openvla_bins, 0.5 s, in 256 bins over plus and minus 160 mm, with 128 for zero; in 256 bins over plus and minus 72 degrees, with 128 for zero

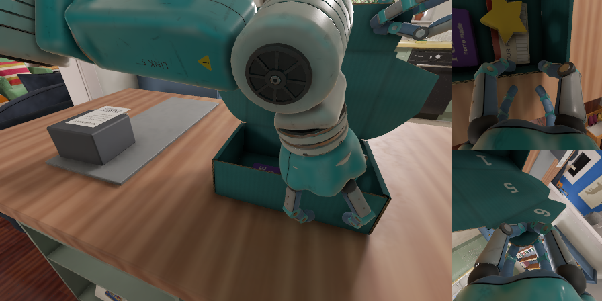R 208 -173 275, -61 9 79, -32 -94 -13, 1, tips 0 -6 123, 7 0 123, 0 8 123, -7 0 122. L 138 65 280, 43 64 64, 80 -59 5, 52, tips 0 33 123, 32 0 123, 0 -32 123, -32 0 123. Base. Head 20 31. Camera 1104, 0 -85 -52

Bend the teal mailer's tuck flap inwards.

124 142 124 162 135 117 0 128 128 128 128 128 128 128 128 128 128 128 128 128 128 128 128 128 128 104 128 127 127 128 128 128 128 128 128 128 128 128 128 128 128 128 128
